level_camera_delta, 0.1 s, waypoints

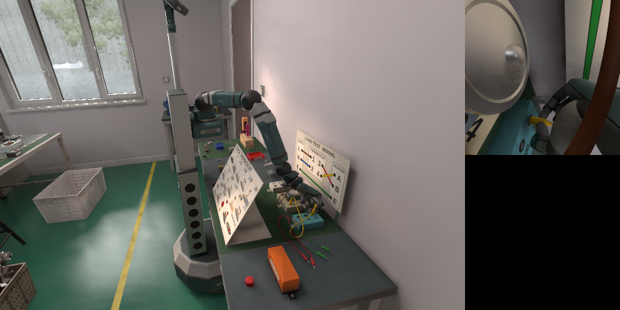R 338 644 791, 1 73 -68, 100 -6 -4, 1, tips 16 34 106, 19 55 108, 7 45 63. Base. Camera 1491, -2 40 92, 100 4 0

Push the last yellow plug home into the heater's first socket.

R500512496500500501499t503515492i503484490m499499500 B500500499
